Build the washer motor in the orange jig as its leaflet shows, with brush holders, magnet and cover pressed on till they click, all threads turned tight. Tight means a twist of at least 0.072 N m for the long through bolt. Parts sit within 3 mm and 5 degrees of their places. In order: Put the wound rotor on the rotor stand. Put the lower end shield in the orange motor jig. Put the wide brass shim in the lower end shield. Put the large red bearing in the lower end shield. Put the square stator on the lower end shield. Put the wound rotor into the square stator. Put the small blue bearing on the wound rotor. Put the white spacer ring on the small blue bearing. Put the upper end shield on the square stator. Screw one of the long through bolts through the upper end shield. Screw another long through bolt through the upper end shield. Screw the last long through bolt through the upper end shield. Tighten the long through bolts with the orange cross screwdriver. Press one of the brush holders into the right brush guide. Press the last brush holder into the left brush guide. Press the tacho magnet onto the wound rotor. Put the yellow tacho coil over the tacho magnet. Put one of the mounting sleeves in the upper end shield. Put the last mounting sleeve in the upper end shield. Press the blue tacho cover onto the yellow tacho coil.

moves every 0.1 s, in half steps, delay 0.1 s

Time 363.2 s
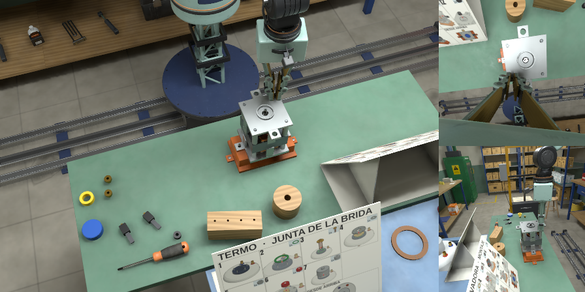C557 R538767469500600500400500497008e516590540

R500500500500580500500
R500500500500586500500
R500500500500586500500
R500500500500586500500
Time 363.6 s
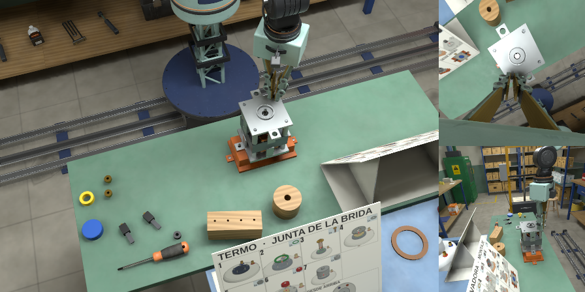C557 R538767469500600500410500544008e516590540

R500500500500586500500
R500500500500586500500
R500500500500584500500
R500500500500586500500
